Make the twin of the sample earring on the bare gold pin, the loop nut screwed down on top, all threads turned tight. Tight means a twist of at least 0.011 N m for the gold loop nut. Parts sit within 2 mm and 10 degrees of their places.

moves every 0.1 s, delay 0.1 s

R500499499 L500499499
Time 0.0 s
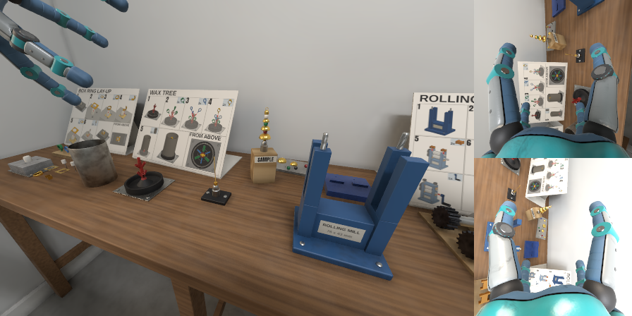C524 R557461302457552573577479561126t500427623i572500623m500572623r428500623e639473247 L455490317563557553537538415126t500573623i573500623m500427623r427500623e358478259 E509524

B500500503
B501500511
B503500523
R499499500 L499499499 B504501536
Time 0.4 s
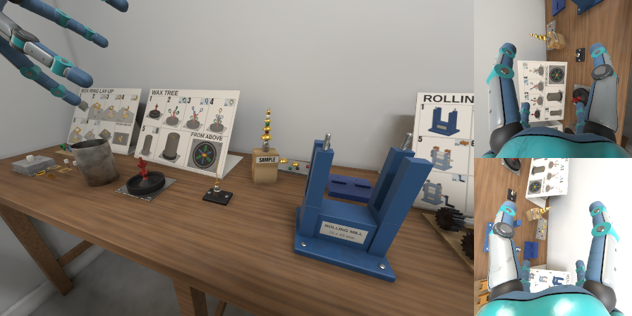C524 R553462304454552572575479563126t500427623i572500623m500572623r428500623e637474249 L450491315561557555540538416126t500573623i573500623m500427623r427500623e355479256 E509524

Le499497498 B504501546
R499499501 L499499501 B505503554
Le499494498 B507504561
L499499500 B508505567
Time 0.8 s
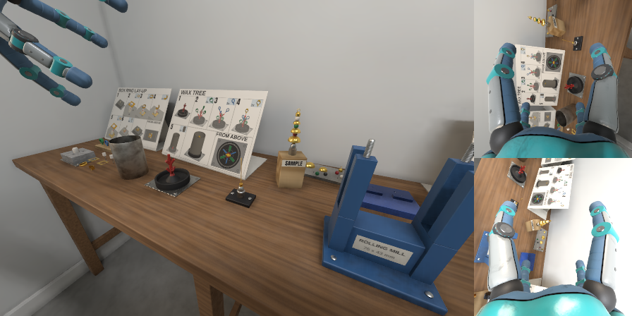C524 R546458302453552571574479564126t500427623i572500623m500572623r428500623e631471251 L443488312560557556541538417126t500573623i573500623m500427623r427500623e349474248 E509524

B508506571
B508508572
R499498500 B508511571
B509513571
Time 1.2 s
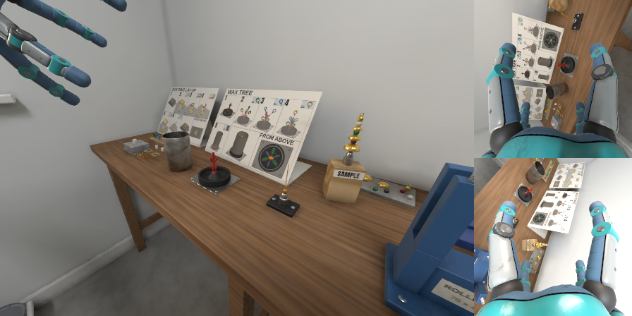C524 R550460304453552571573479565126t500427623i572500623m500572623r428500623e635472253 L447490312560557556542538417126t500573623i573500623m500427623r427500623e353475248 E509524

B510515570
B510517565
B510518557
B509520549
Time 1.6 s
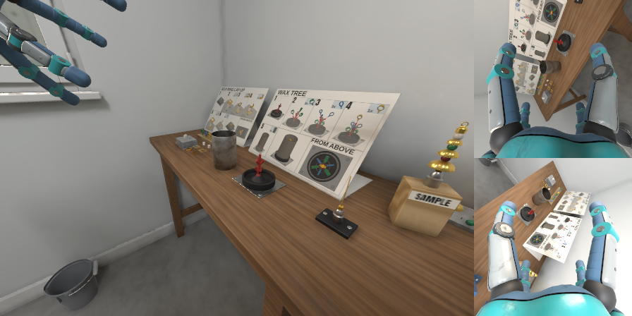C524 R550463304451552570572479566126t500427623i572500623m500572623r428500623e637476251 L447493309558557558544538419126t500573623i573500623m500427623r427500623e355478246 E509524

B508522539
B507523529
R501499499 B505525520
L501499500e502504503 B503526511
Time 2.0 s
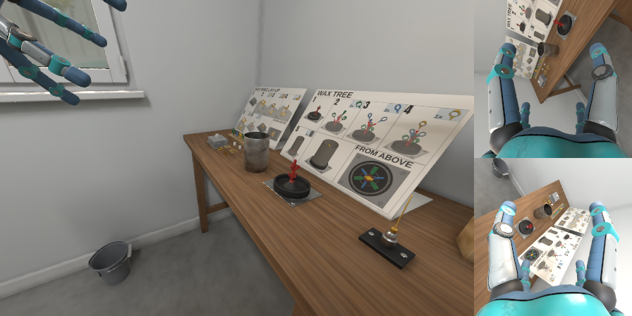C524 R553460302455553572576479562126t500427623i572500623m500572623r428500623e636472248 L450489314562557554539538416126t500573623i573500623m500427623r427500623e354475253 E509524

Le500506502 B501526505
hold
hold
R500499499
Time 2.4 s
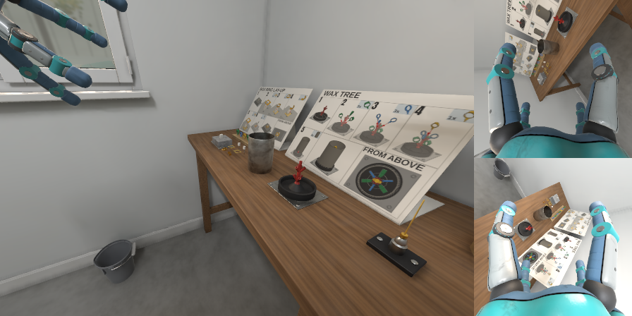C524 R556462299456552573576479562126t500427623i572500623m500572623r428500623e638474245 L453492312562557554538538416126t500573623i573500623m500427623r427500623e357479252 E509524

hold
hold
hold
hold
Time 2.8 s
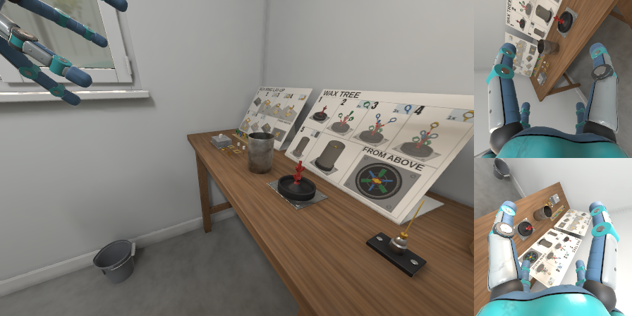C524 R556462299456552573576479562126t500427623i572500623m500572623r428500623e638474244 L453492312562557554538538416126t500573623i573500623m500427623r427500623e357478252 E509524

hold
B500500500 E499500
E486500
E460501
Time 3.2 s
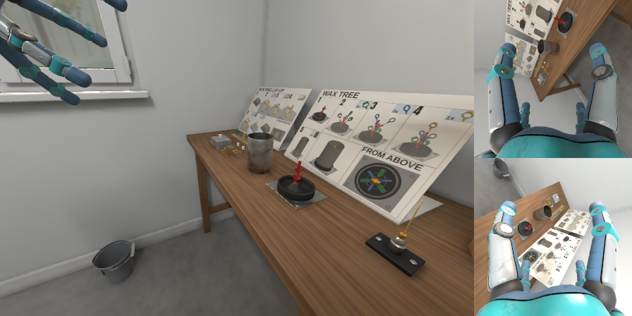C524 R556462299456552573576479561126t500427623i572500623m500572623r428500623e638474244 L454492312562557554538538416126t500573623i573500623m500427623r427500623e357478252 E508524

R499498499 L499498498 E426502
Le498490496 E394503
R499499500 L499499499 E370504
E358504
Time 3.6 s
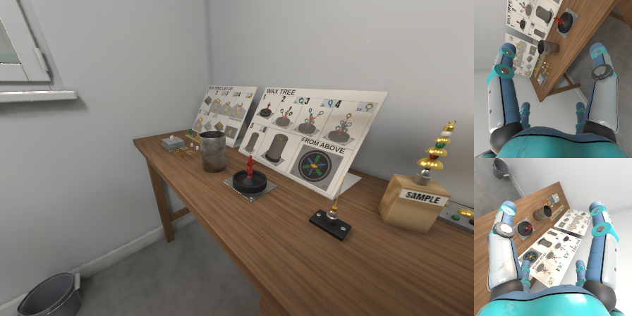C526 R536462309439552560559479578126t500427623i572500623m500572623r428500623e629474277 L433491297547557567558538428126t500573623i573500623m500427623r427500623e354475214 E486525

E360504
E374504
E399503
L501499500 E434502
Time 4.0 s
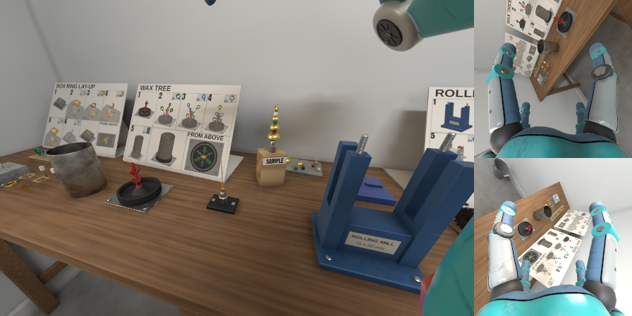C526 R483459316416552515505479598126t500427623i572500623m500572623r428500623e579471341 L405488248501557582588538472126t500573623i573500623m500427623r427500623e386472135 E454526

R501499500
Le499505502
R502499500 L501498501e497509503
Le497508503
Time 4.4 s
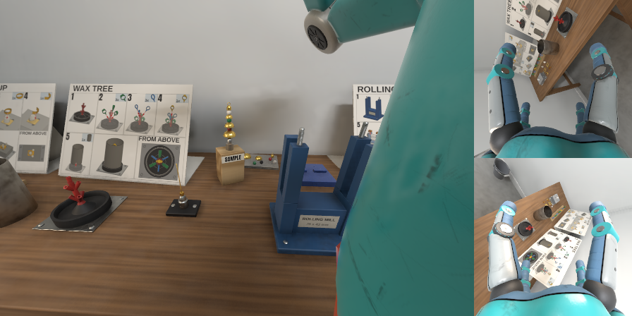C526 R463457310415552497483479596126t500427623i572500623m500572623r428500623e550469356 L402486227483557581592538492126t500573623i573500623m500427623r427500623e407472113 E447526

hold
hold
L500498499
Ri503500499r497500499
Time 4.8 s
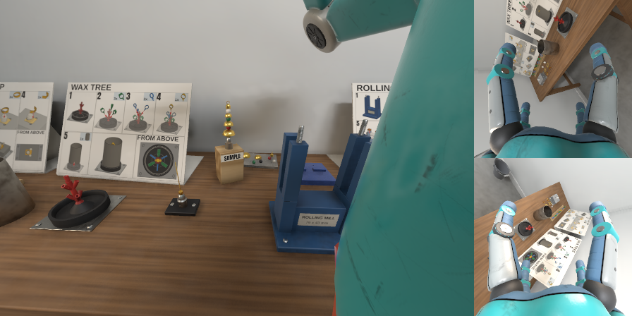C526 R460461306415552496482479596126t500427623i572500623m500572623r428500623e547474353 L400491222482557580592538493126t500573623i573500623m500427623r427500623e406478109 E447526

Ri510500495r490500495
Ri517500491r483500491
Ri514500492r486500492
Ri511500493r489500493
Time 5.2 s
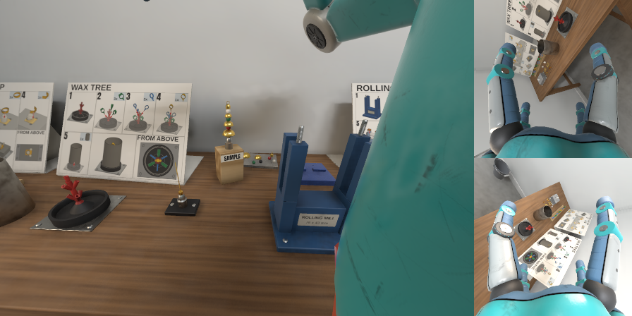C526 R460462306415552496482479596126t500427623i586500617m500572623r414500617e547474353 L400491222482557580592538493126t500573623i573500623m500427623r427500623e406478109 E447526

Ri508500494r492500494
Ri508500494r492500494
Ri506500495r494500495
Rt500502500m500499500
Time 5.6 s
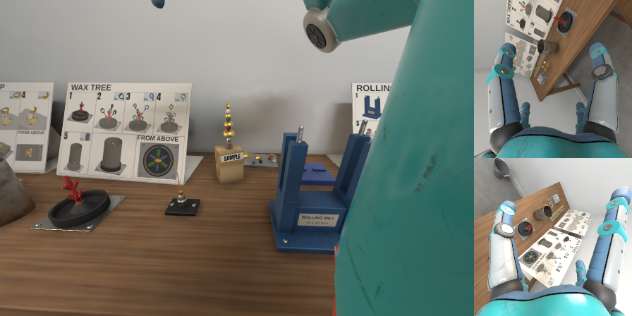C526 R460462306415552496482479596126t500427623i594500610m500572623r406500610e547474353 L400491222482557580592538493126t500573623i573500623m500427623r427500623e406478109 E447526

R501498500499501499500t500510500m500490500
R502498500497502498500t500512500m500488500
R503499501495504497500t500511500m500489500
R504500501493506497500t500508499m500490499
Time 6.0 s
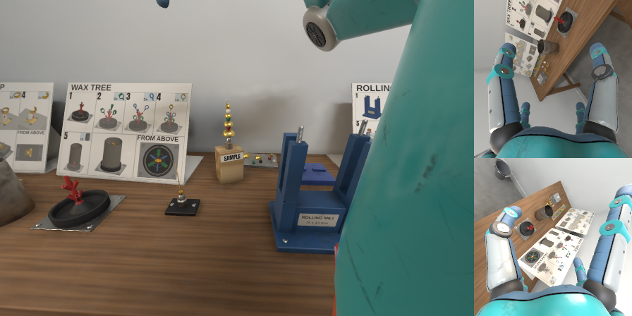C526 R461462307416555496485483597109t500439623i596500609m500561624r404500609e547473353 L400491222482557580592538493126t500573623i573500623m500427623r427500623e406478109 E447526

R505500502491508495500t500506500m500489500
R506500502489510494500t500505500m500489500
R506499503488511494500t500505500m500488500
R506500504488512493500t500507500m500489498
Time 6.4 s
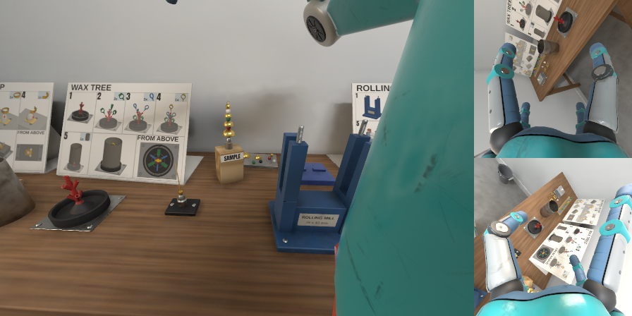C526 R463462308421561499498499600090t500446623i596500609m500549623r404500609e547470353 L400491222482557580592538493126t500573623i573500623m500427623r427500623e406478109 E447526

R507499504488513493500t500508500m500489495
R507499503488513493500t500508500m500488491
R507499504488514494500t500508499m500487489
R507500504489514494500t500507497m500488492
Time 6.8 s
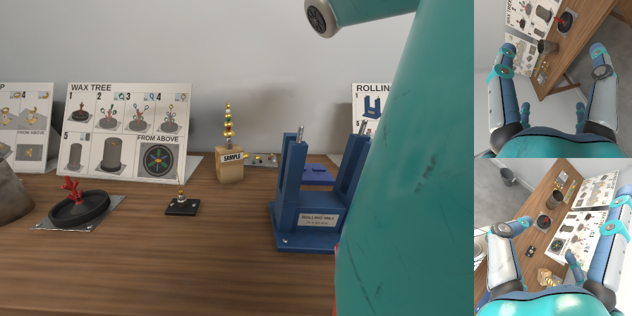C526 R466463310427569502518516597066t500455623i596500609m500534616r404500609e546467353 L400491222482557580592538493126t500573623i573500623m500427623r427500623e406478109 E447526

R508500504489514494500t500508495m500489496
R508499505490515494500t500510492m500490499
R508499505491516495500t500512490m500488499
R507499505491516495500t500511493m500494500
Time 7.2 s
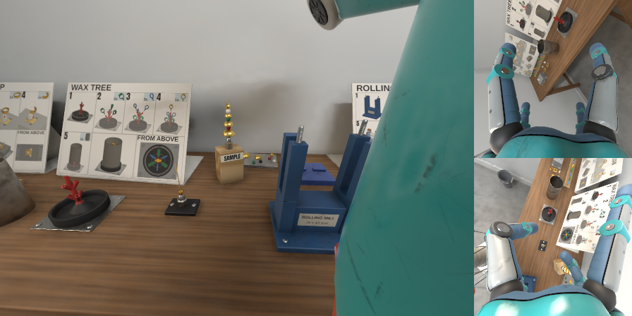C526 R469463312435575507541528587042t500467615i596500609m500522612r404500609e546463352 L400491222482557580592538493126t500573623i573500623m500427623r427500623e406478109 E447526

R507499505491516495500t500508496m500494500
R508500506491516495500t500506499m500497500
R508499507492516496500t500505500
R509499507493517496500t500505500e506490499
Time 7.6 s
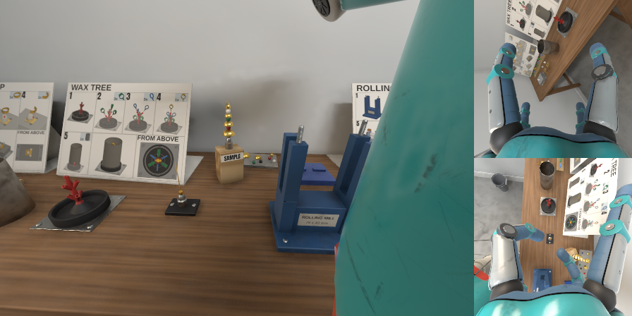C526 R473463316443581512565535568027t500477612i596500609m500517611r404500609e547460352 L400491222482557580592538493126t500573623i573500623m500427623r427500623e406478109 E447526

R509499507493518497500t500506500e511485497
R509500507494518497500t500505500e511486497
R509500508494517497500t500505500
R509499508494517498500t500501498m500496498e507491497
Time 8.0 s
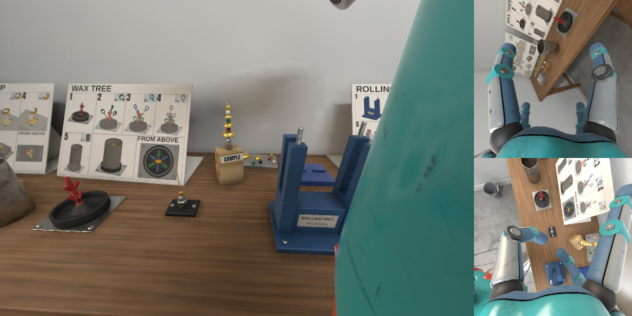C526 R478459323450585518580537547021t500482612i596500609m500516611r404500609e553450354 L402486227483557580592538493126t500573623i573500623m500427623r427500623e407473113 E447526

R509500509495518499500t500501500m500500499e511487495
R510500509496519499500t500501500m500501500e513488496
R511500510496518499500m500502501e509493497
R511501511496518499500m500501501
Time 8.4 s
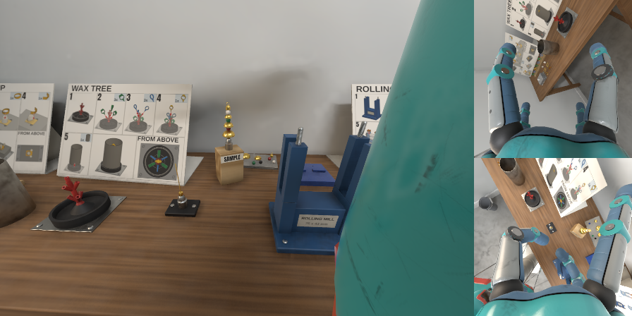C526 R483460328458587525591538518019t500484611i596500609m500516611r404500609e558446353 L402486227483557580592538493126t500573623i573500623m500427623r427500623e407473113 E447526

R511502512496519500500
R511502512497519501500
R511503513498519501500
R512504514498519502500
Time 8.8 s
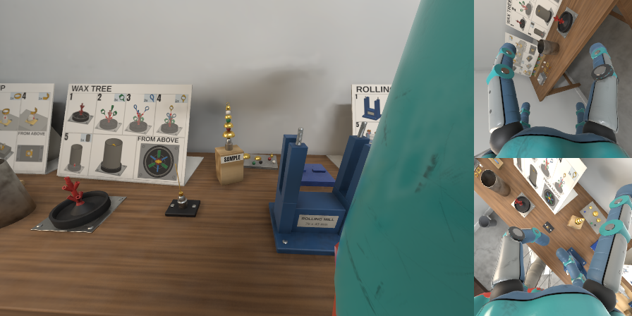C526 R487461333465588532592539494019t500484611i596500609m500516611r404500609e562445352 L402486227483557580592538493126t500573623i573500623m500427623r427500623e407473113 E447526

R513505515497518503500
R514505516497518503500
R514506516498519503500
R513508516498519504500
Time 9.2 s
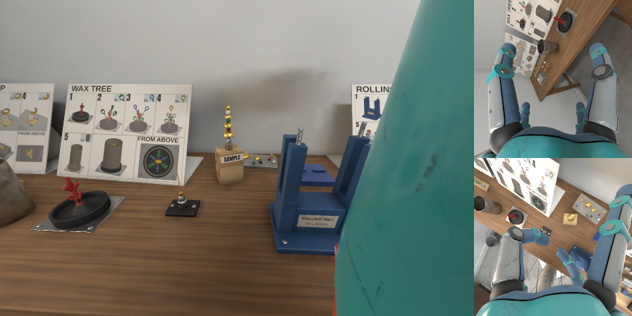C526 R493464340470588537584543467019t500484611i596500609m500516611r404500609e569445350 L402486227483557580592538493126t500573623i573500623m500427623r427500623e407473113 E447526

R514511517497518504500
R515512518497518504500
R515513519497518505500
R514515519496517505500
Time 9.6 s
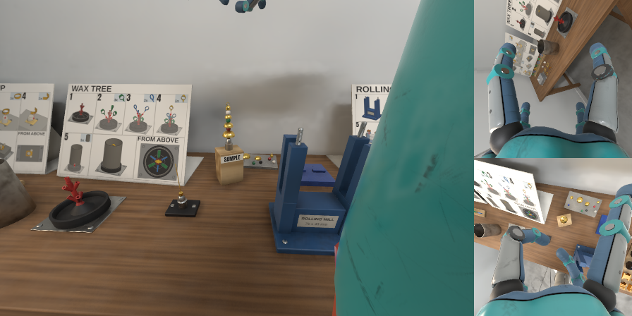C526 R499470348475588540569546444019t500484611i596500609m500516611r404500609e579445347 L402486227483557580592538493126t500573623i573500623m500427623r427500623e407473113 E447526

R515517518495517505500
R515518518495518505500
R514520518494517505500
R513521518494517505500
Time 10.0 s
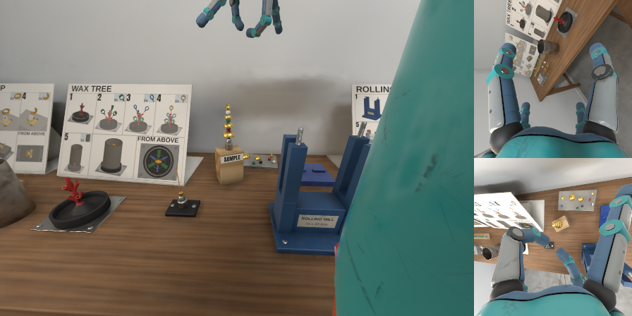C526 R505478356478589539549545425019t500484611i596500609m500516611r404500609e588443341 L402486227483557580592538493126t500573623i573500623m500427623r427500623e407473113 E447526

R513522517493517505500
R512523516493517505500
R512525516493517504500
R511525515492517503500
